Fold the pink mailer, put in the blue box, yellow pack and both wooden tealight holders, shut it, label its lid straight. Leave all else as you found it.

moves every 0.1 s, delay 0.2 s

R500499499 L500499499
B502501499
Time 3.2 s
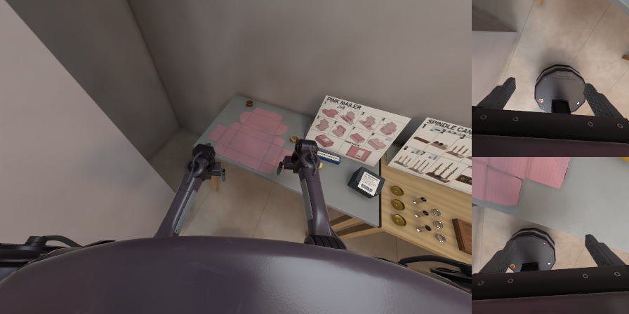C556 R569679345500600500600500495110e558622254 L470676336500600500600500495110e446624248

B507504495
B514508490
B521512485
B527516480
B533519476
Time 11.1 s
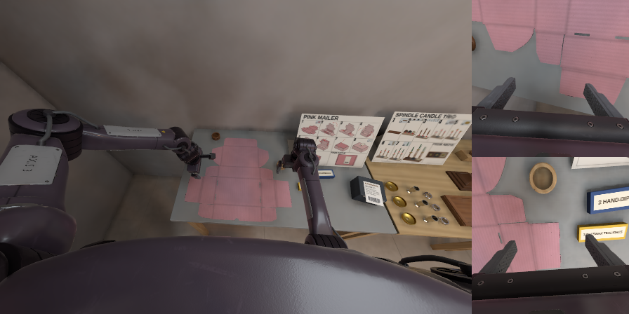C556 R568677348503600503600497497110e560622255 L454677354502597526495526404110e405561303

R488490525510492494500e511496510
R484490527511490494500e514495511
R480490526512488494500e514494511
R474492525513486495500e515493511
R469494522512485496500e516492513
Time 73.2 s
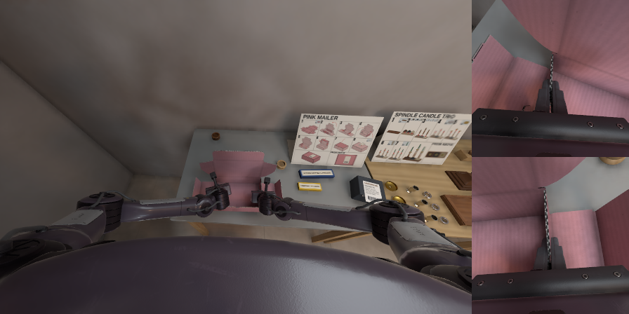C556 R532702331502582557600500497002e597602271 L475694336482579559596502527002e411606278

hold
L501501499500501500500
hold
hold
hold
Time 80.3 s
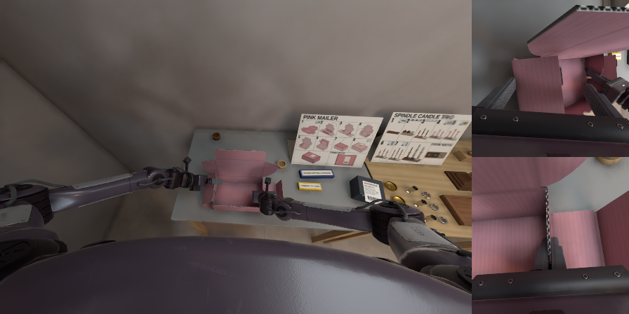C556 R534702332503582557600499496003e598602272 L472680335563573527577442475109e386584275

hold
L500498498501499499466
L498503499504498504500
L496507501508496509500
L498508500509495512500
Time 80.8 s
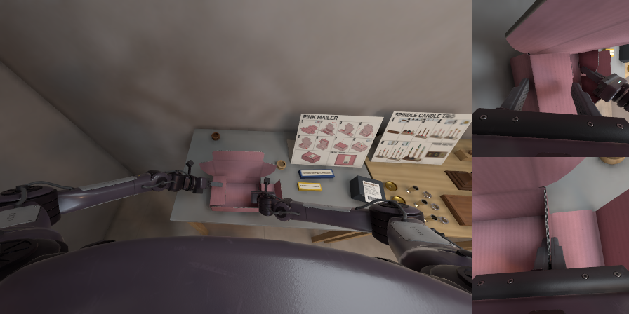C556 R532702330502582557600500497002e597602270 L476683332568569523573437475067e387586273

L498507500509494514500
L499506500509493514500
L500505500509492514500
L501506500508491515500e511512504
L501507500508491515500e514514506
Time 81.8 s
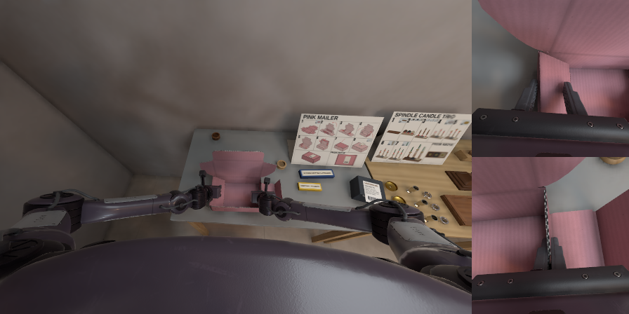C556 R532702331502582557600500497002e597602271 L475691333517581557599487488040e396596274

L497512500
hold
L498502500
hold
L499501500500500501500
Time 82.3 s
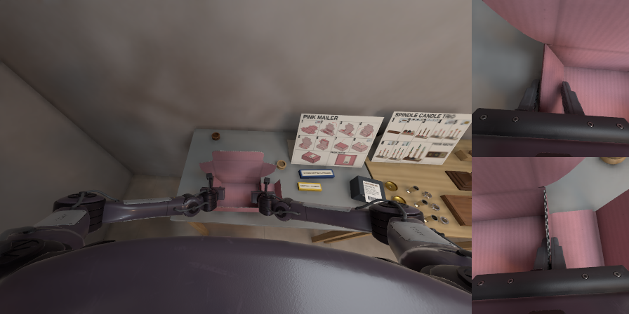C556 R532702330502582557600500497002e597602270 L474697333502582558600499497034e402601276

hold
hold
L499501499500500500466
L499502499
L497503499
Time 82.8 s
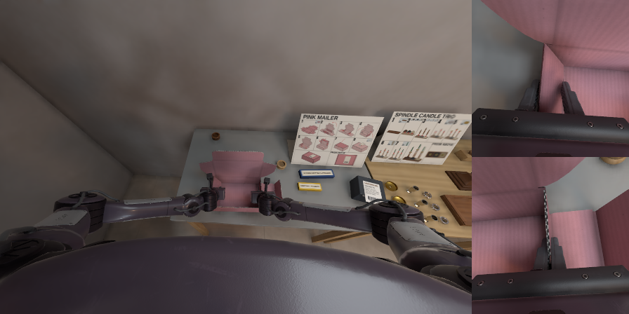C556 R532702330501582557600500497002e597602270 L474697333502582558600500497034e403602276

L494504500
L494505500
L497506500
L499506500
L498507500
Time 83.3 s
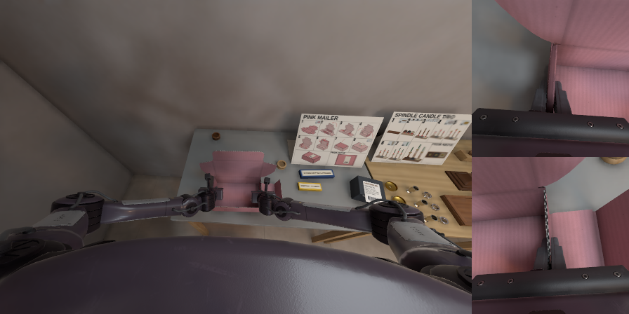C556 R533702331501582557600500497002e598602271 L472698334502581558600499497009e402601276

hold
L498508500
hold
hold
L499508500
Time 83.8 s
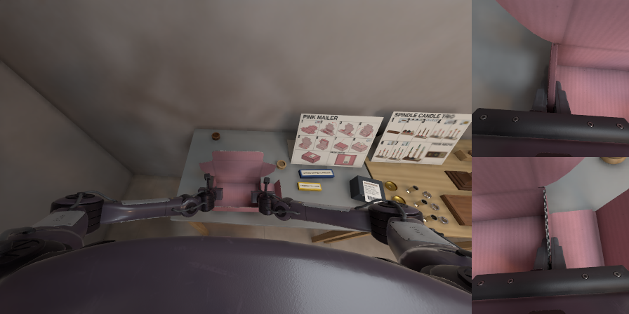C556 R532702331501582557600500497002e597602271 L471698334502581558600500497008e402601276

hold
hold
L499513500499500500508
L499517500
L499520500499499501500e511506504
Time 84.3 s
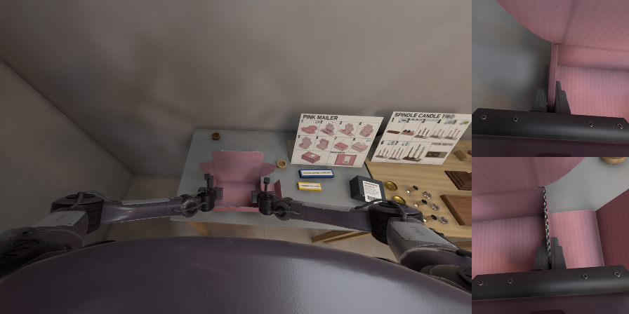C556 R532702331501582557600500497002e597602271 L471698334501581558600500498008e402601276

L499524499499499503500
L499522500499498504508
L499520500501497503500
L499519501502498503508
L499521501
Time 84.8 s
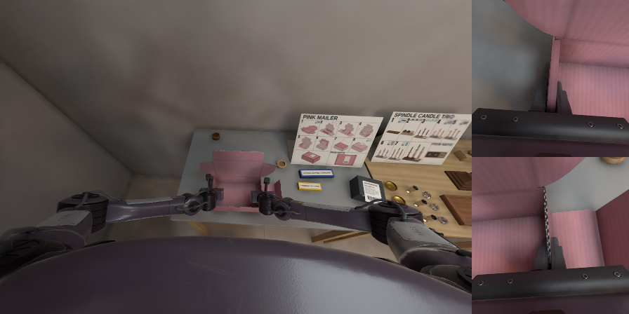C556 R532702331502582557600500497002e597602272 L471701334500583556600501498010e404603277

hold
L499520502504498503500
hold
hold
R499503500501500500513 L499513502505498503490
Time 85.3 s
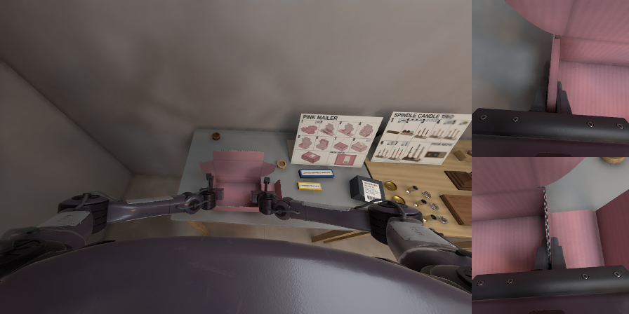C556 R532702332502582557600500497002e597602272 L471702335499584554600502498010e404603277

L499507502
L500506502
R500503500
hold
R501500500
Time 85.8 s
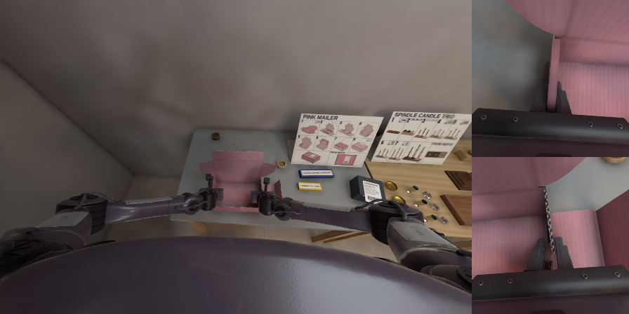C556 R532702331501583556600500497015e597602271 L471701333500584554600501498009e404603276

R501488498
R500473496501500500504
R500458496e519484499
R501453496500500500540
R504467499498499502540
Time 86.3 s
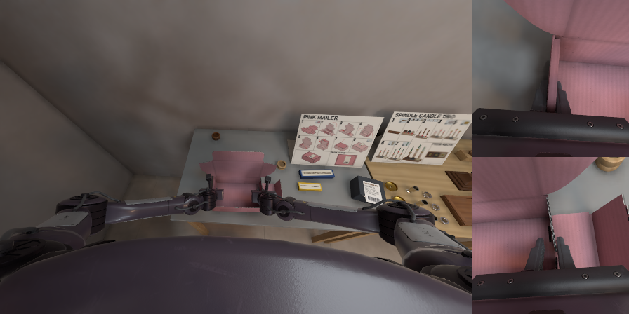C556 R532694329501582557600500497019e600600270 L471702333500584554600501498009e404603275

R507486499495499504540
R508495499493498504540
R509496500493498504540
R511496501492498505533
R512496502491497506500
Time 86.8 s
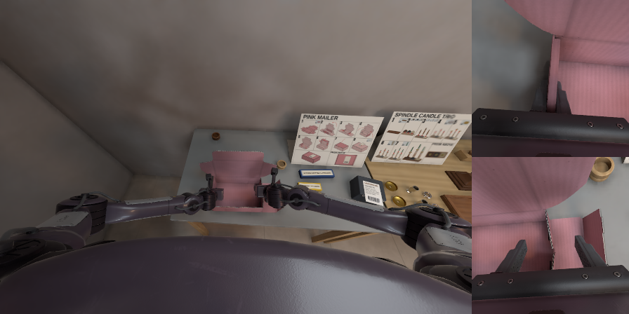C556 R535681328496586550600505500084e609595265 L471701333500584554600501498009e404603275

R515497503489497507500
R517497505487497509500
R518497505486497509500
R516497505487496508500
R510498503492498505500
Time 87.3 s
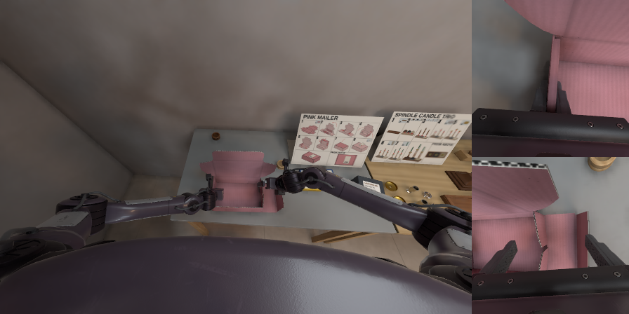C556 R542680330483593534598518502109e613591263 L471701333500584554600501498009e404603275

hold
hold
hold
R494521501500499499500
R490543502499500497500
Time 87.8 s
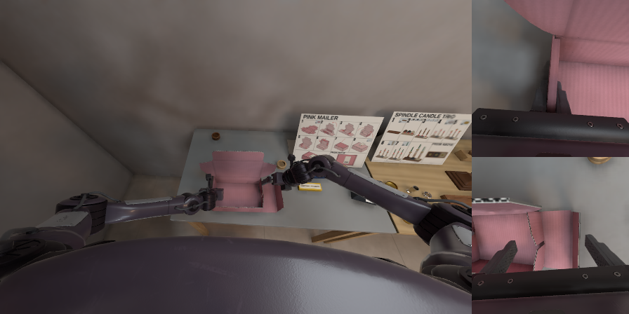C556 R546679331474594521597526503109e613589265 L471701333500584554600501498009e403603275

R489551501499501493500
R490547501500502489500e470520515
R493532500501502491500
R496516500501501496500
R497506498
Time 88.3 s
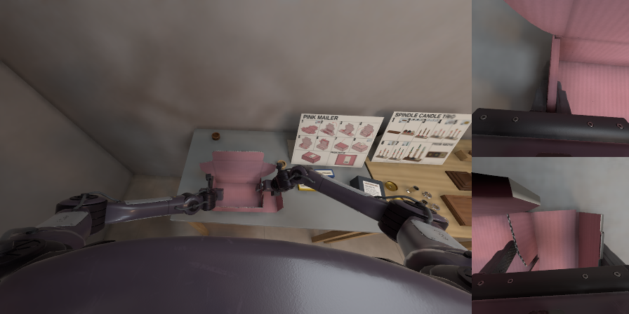C556 R541701332486597520599514501109e602598270 L471701333500584554600501498009e404603275

R496502499500500499500
R494501499
R492499500
R492495499
R492491499
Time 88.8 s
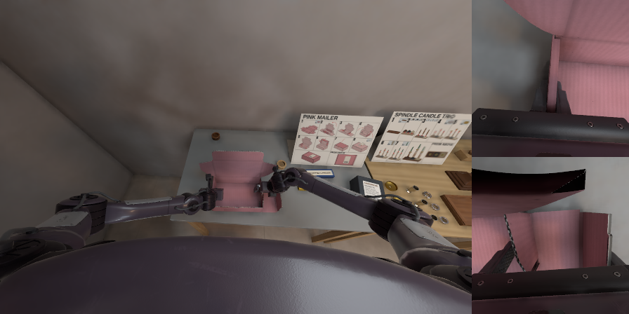C556 R540704332490597521599510500110e598601272 L471701333500584554600501498009e403603275

R491487499500499504500
R491484498500499506500
R490481498501498509500
R489479497502497511500
R487477497503497514500
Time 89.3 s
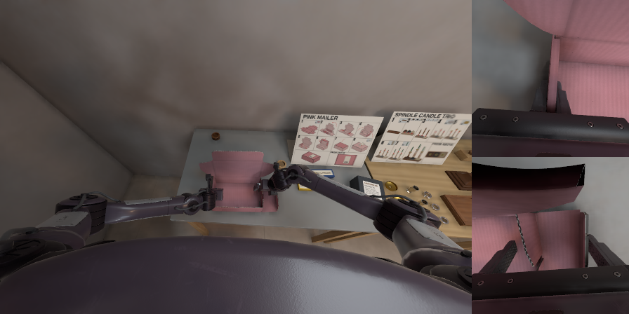C556 R539698332486597521599514501110e600599271 L471701333500584554600501498009e403603275

R485476497504496516500
R483477496505495517500
R481480496505495518500
R480486495504494519500e509495490
R479491496504494519500
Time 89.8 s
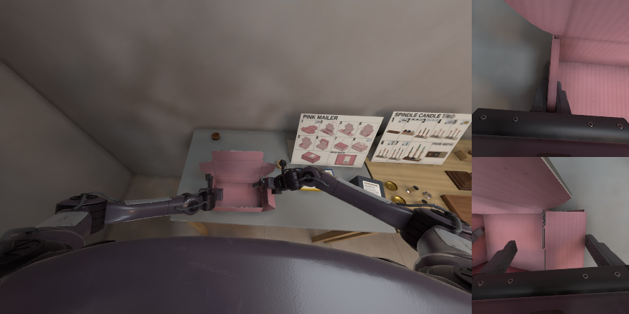C556 R535686332462588527592537509110e609595264 L471701333500584555600501498009e403603275

R476498497504493520500
R475504499502493520464
R478510494499494515500
hold
hold
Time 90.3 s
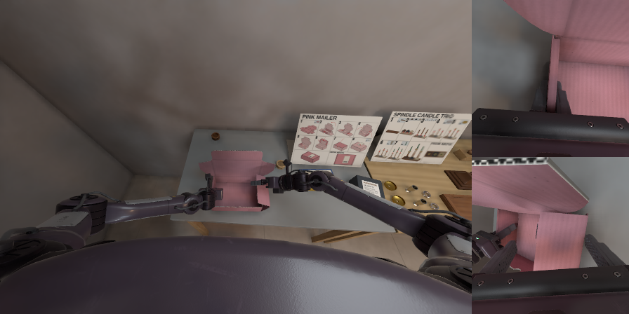C556 R528682331437573527578560521110e612593261 L470702334500584555600501499009e403603276

hold
hold
R499499499
hold
R499501500501501500466
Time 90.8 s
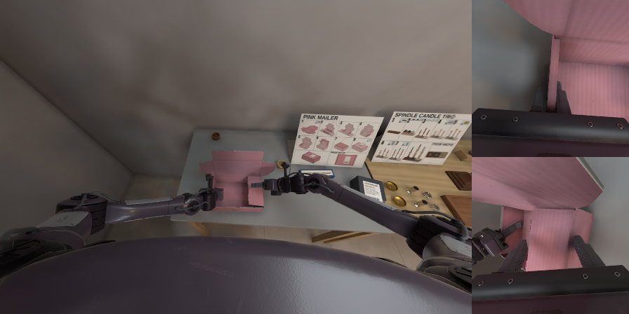C556 R527682331433569526574564522074e611595260 L471701333500584555600501499009e403603275

R502505500504502495500
R504509501507504490500
R505510501508506487500
R504508501508507486500
R501506500508507486500
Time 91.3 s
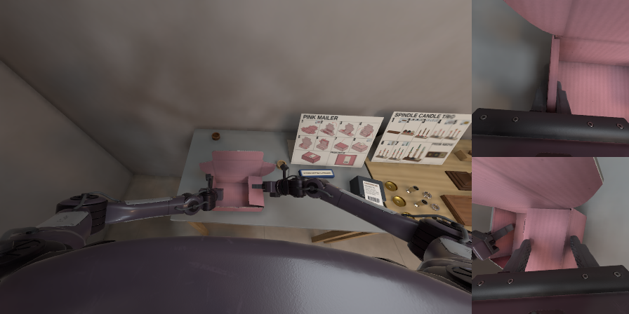C556 R528685331439572533579556523063e611596258 L471701333500584555600501499009e404603275

R498505500508508486500
R498506500507509485500
R498508501506509485500
R498510501504509486500e484513507
R499511501501509486494
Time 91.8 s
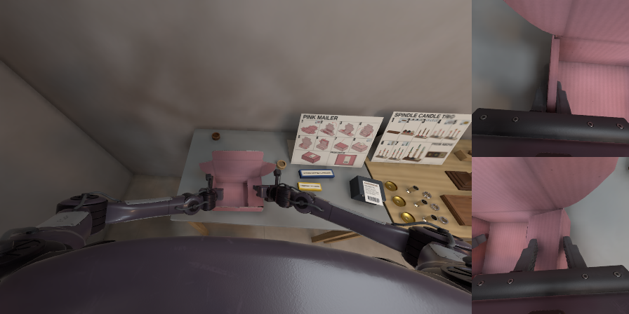C556 R529688332470579553596526515040e609600256 L471701334499584555600501499009e404603276

R499513501500510486500
R500514501499509487500
R501514500499505492500
R502513500
R500509499 L500507501
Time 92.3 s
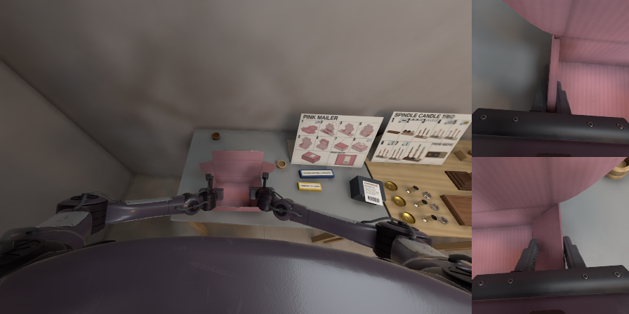C556 R529694333501582557600500498035e598607260 L471701334499584555600501499009e404603276

R500505499500500500497
hold
hold
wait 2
R499502500500500500490
R500503501500499500490
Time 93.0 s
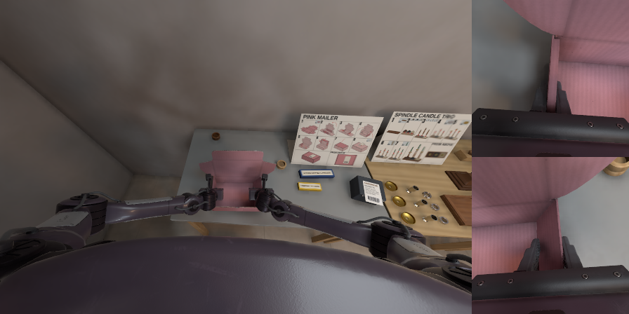C556 R529696333501582557600500498033e596608261 L471701333499584555600501499009e404603276

R499505501500499500490
R502506501500500500490
R502508501500500500490
R503509501500500500490
R502508501499500500492
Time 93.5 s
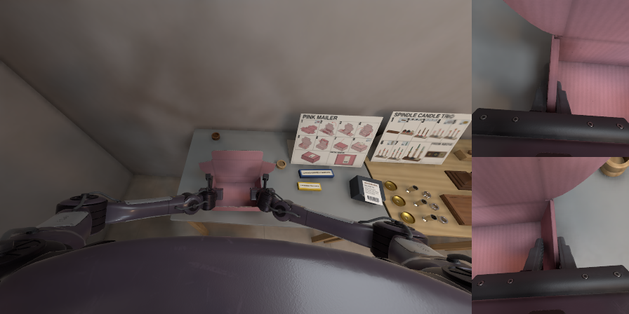C556 R530697333500582558600500499021e597608261 L471701334499584555600501499009e403603276

R502508501499500500493
R501508501500500500494
R500508501500500500495
R500508501500500499495
R500508501500500499495
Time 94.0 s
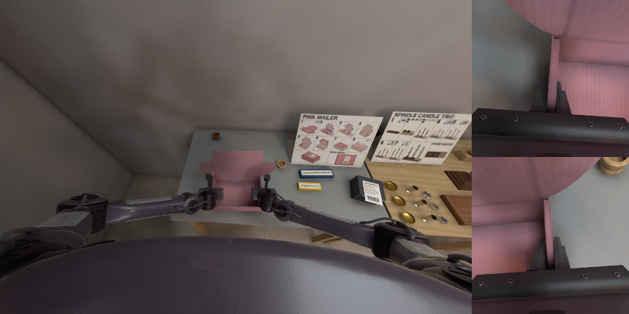C556 R532698333500582558600500499009e598608260 L471701334499584554600501499009e404603276

R499508501
hold
hold
R499513501499500500508
R499517501
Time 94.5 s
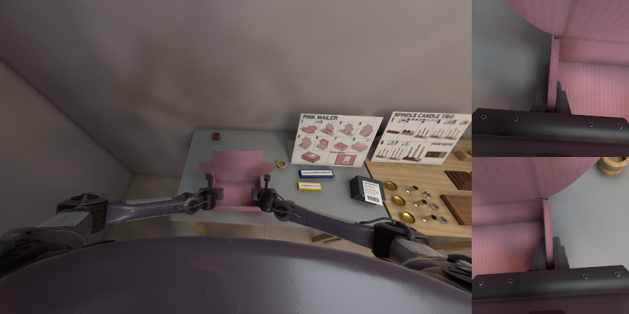C556 R532698333501582558600500499008e597608261 L471701334499584555600501499009e404603276

R499520501499501499500
R499521501499502497508
R499518500500502497500
R499518501502502496500
R499519502502502497508
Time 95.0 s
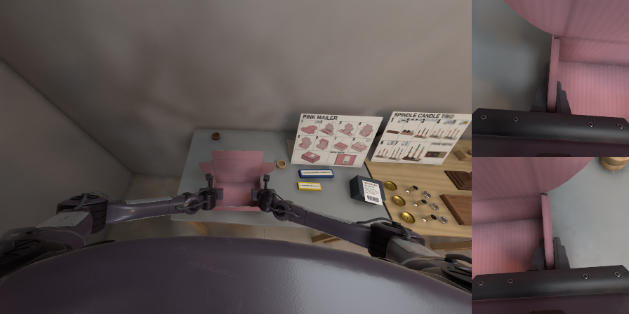C556 R532701334502583556600499498010e596609261 L471701334499584555600501499009e404603276

R499521502
R499520502503502497500
hold
hold
hold
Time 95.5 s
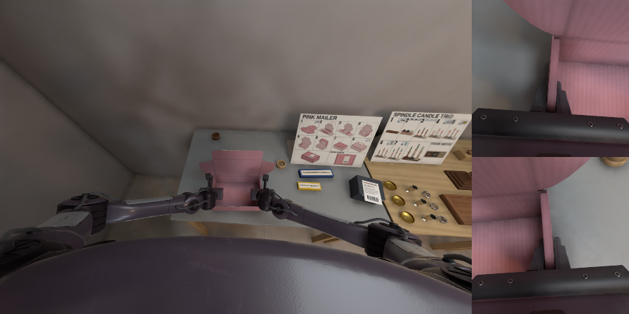C556 R532702334503584554600498498010e594610261 L471702335499584555600502499009e404603277

R499519502504502497520 L500507501504499503521
hold
hold
hold
hold
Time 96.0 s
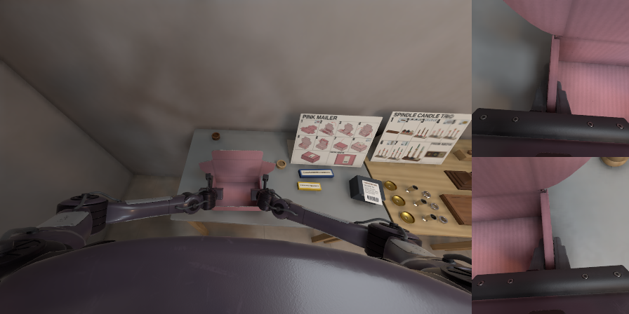C556 R532702334503584554600498498015e594610261 L471701335499584555600502499011e403603277

L501508501
hold
hold
R498512503505501499500 L501505501503499500500
R497500504505500501500e502497504 L501498501502500498500
R498482502505500502518e511491502 L500484499502500497530
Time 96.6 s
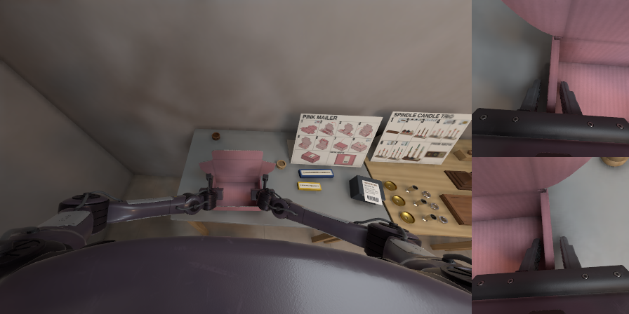C556 R532702334503584554600497498030e594610261 L470701335498583556600503499030e404603278

R499462499505500501500e517487499 L500463496503500498500
R501451493503500500534e521484496 L498450492502500499540
R505453490502499499500 L493449492501500500540
R512462493500496498500 L485454497500500500540
R521476495497489496500 L474461504498501500529e475478486
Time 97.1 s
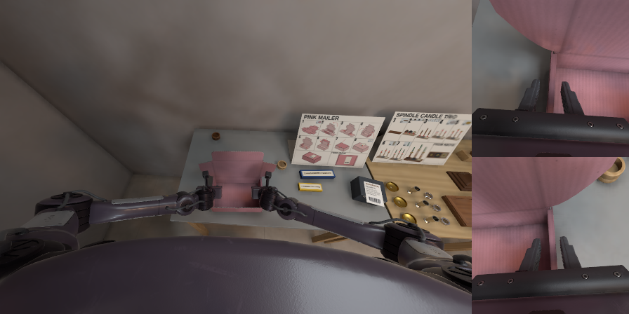C556 R532688330500583556600500500035e603604257 L470687331501582557600500499041e396597272

R528485497496485495500 L465466508497501500500e476475486
R531489497495484495500 L460468510496501501500e478473488
R532490495495484495500 L459469509496501501500
R532490494495484495500 L459468508496501500500
R531490493494484495500 L459468508496501500500
